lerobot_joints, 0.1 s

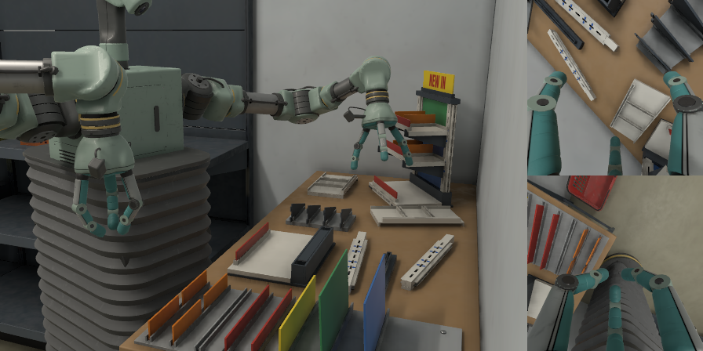R joints 121 59 -110 122 -108 104 7, 404 -286 958, 4 1 -100, -94 -35 -4, 22, tips 0 -20 146, 16 9 147, -16 9 147. L joints 53 73 -29 93 -129 118 157, 477 479 940, 28 -25 -93, -96 -7 -27, 142, tips 0 82 147, 71 -41 147, -71 -41 147. Torso joints 272. Base. Camera 1131 -757 1260, -63 74 -25, 76 65 0
{"right_j1.pos": 120.6, "right_j2.pos": 59.2, "right_j3.pos": -109.6, "right_j4.pos": 121.9, "right_j5.pos": -107.7, "right_j6.pos": 104.3, "right_j7.pos": 6.8, "right_grip.pos": 16, "right_thumb_x.pos": 0.0, "right_thumb_y.pos": -19.5, "right_thumb_z.pos": 146.4, "right_index_x.pos": 16.4, "right_index_y.pos": 9.4, "right_index_z.pos": 146.6, "right_middle_x.pos": -16.5, "right_middle_y.pos": 9.4, "right_middle_z.pos": 146.6, "left_j1.pos": 53.4, "left_j2.pos": 72.8, "left_j3.pos": -28.9, "left_j4.pos": 92.8, "left_j5.pos": -129.1, "left_j6.pos": 118.0, "left_j7.pos": 157.4, "left_grip.pos": 100, "left_thumb_x.pos": 0.0, "left_thumb_y.pos": 82.0, "left_thumb_z.pos": 146.6, "left_index_x.pos": 71.1, "left_index_y.pos": -41.1, "left_index_z.pos": 146.5, "left_middle_x.pos": -71.1, "left_middle_y.pos": -41.1, "left_middle_z.pos": 146.5, "t1.pos": 271.9, "forward.pos": 0.0, "left.pos": 0.0, "turn_left.pos": 0.0}

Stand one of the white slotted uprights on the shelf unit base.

{"right_j1.pos": 120.6, "right_j2.pos": 59.3, "right_j3.pos": -109.6, "right_j4.pos": 122.0, "right_j5.pos": -107.7, "right_j6.pos": 104.3, "right_j7.pos": 6.9, "right_grip.pos": 16, "right_thumb_x.pos": 0.0, "right_thumb_y.pos": -19.3, "right_thumb_z.pos": 146.3, "right_index_x.pos": 16.8, "right_index_y.pos": 9.4, "right_index_z.pos": 146.4, "right_middle_x.pos": -17.0, "right_middle_y.pos": 9.7, "right_middle_z.pos": 146.3, "left_j1.pos": 64.8, "left_j2.pos": 61.7, "left_j3.pos": -41.3, "left_j4.pos": 80.8, "left_j5.pos": -137.2, "left_j6.pos": 121.7, "left_j7.pos": 155.9, "left_grip.pos": 100, "left_thumb_x.pos": 0.0, "left_thumb_y.pos": 82.0, "left_thumb_z.pos": 146.6, "left_index_x.pos": 71.1, "left_index_y.pos": -41.1, "left_index_z.pos": 146.5, "left_middle_x.pos": -71.1, "left_middle_y.pos": -41.1, "left_middle_z.pos": 146.5, "t1.pos": 272.5, "forward.pos": 0.0, "left.pos": 0.0, "turn_left.pos": 0.0}
